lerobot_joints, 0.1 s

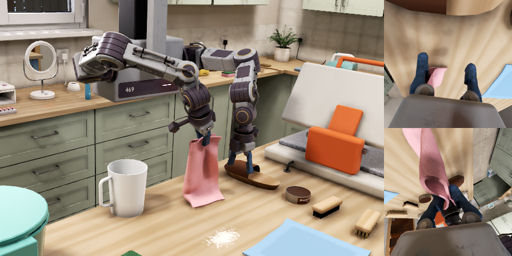R joints 115 16 58 82 43 -48 -96, 412 -34 204, -23 42 -88, -97 1 26, 4. L joints 98 13 65 74 70 -14 -118, 441 114 94, 0 0 -100, 100 -1 0, 72. Torso joints 685. Base. Camera 1371 -933 671, -71 63 -31, 65 76 6
{"right_j1.pos": 114.6, "right_j2.pos": 15.5, "right_j3.pos": 57.7, "right_j4.pos": 81.8, "right_j5.pos": 43.1, "right_j6.pos": -48.1, "right_j7.pos": -95.6, "right_grip.pos": 6, "left_j1.pos": 98.2, "left_j2.pos": 12.6, "left_j3.pos": 64.9, "left_j4.pos": 74.5, "left_j5.pos": 69.6, "left_j6.pos": -13.6, "left_j7.pos": -118.0, "left_grip.pos": 100, "t1.pos": 685.3, "forward.pos": 0.0, "left.pos": 0.0, "turn_left.pos": 0.0}

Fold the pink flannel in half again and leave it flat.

{"right_j1.pos": 116.5, "right_j2.pos": 15.1, "right_j3.pos": 57.5, "right_j4.pos": 80.9, "right_j5.pos": 43.2, "right_j6.pos": -48.4, "right_j7.pos": -96.1, "right_grip.pos": 1, "left_j1.pos": 98.2, "left_j2.pos": 12.6, "left_j3.pos": 64.9, "left_j4.pos": 74.4, "left_j5.pos": 69.6, "left_j6.pos": -13.6, "left_j7.pos": -118.0, "left_grip.pos": 100, "t1.pos": 685.3, "forward.pos": 0.1, "left.pos": -0.1, "turn_left.pos": 0.0}
